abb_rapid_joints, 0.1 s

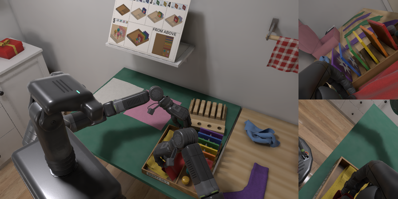R joints 56 24 -57 106 77 -90 -39, 373 -21 71, 5 -15 -99, -31 94 -16, 0, tips 16 42 122, 21 56 125, 4 58 125, -12 52 122, -27 55 109. L joints 56 24 -45 74 84 -63 -45, 579 54 78, 8 -25 -96, -31 92 -26, 0, tips 17 -44 122, 22 -58 126, 4 -56 125, -12 -51 122, -27 -54 109. Torso joints 263. Base. Camera -43 -396 956, 50 55 -67, 72 -69 -3
T_ROB_R: MoveAbsJ [55.6,23.7,-57.1,106.2,77.0,-90.0,-38.8], vmax, fine, tool0;
T_ROB_R: g_MoveTo 0.0;
T_ROB_R: Set_thumb [15.6,42.3,122.1];
T_ROB_R: Set_index [21.0,55.5,124.7];
T_ROB_R: Set_middle [4.0,57.5,124.7];
T_ROB_R: Set_ring [-12.3,52.1,121.7];
T_ROB_R: Set_little [-27.5,54.6,109.4];
T_ROB_L: MoveAbsJ [56.4,24.0,-44.8,73.7,83.9,-62.9,-45.3], vmax, fine, tool0;
T_ROB_L: g_MoveTo 0.0;
T_ROB_L: Set_thumb [17.1,-44.0,122.0];
T_ROB_L: Set_index [22.1,-57.6,125.6];
T_ROB_L: Set_middle [4.2,-55.7,124.5];
T_ROB_L: Set_ring [-12.5,-51.2,121.9];
T_ROB_L: Set_little [-27.4,-53.6,109.3];
Set_torso [262.5];
Set_base [0.0,0.0,0.0];

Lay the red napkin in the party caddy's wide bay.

T_ROB_R: MoveAbsJ [55.5,22.8,-58.1,106.0,75.8,-89.8,-38.1], vmax, fine, tool0;
T_ROB_R: Set_thumb [17.3,56.2,116.1];
T_ROB_R: Set_index [20.3,45.6,120.7];
T_ROB_R: Set_middle [3.9,53.5,123.0];
T_ROB_R: Set_ring [-12.3,52.0,121.7];
T_ROB_R: Set_little [-27.3,55.2,109.4];
T_ROB_L: MoveAbsJ [55.1,24.8,-44.2,74.0,84.7,-62.5,-46.7], vmax, fine, tool0;
T_ROB_L: Set_thumb [17.4,-57.9,115.9];
T_ROB_L: Set_index [19.8,-45.7,121.3];
T_ROB_L: Set_middle [4.6,-52.0,122.6];
T_ROB_L: Set_little [-27.0,-54.2,109.3];
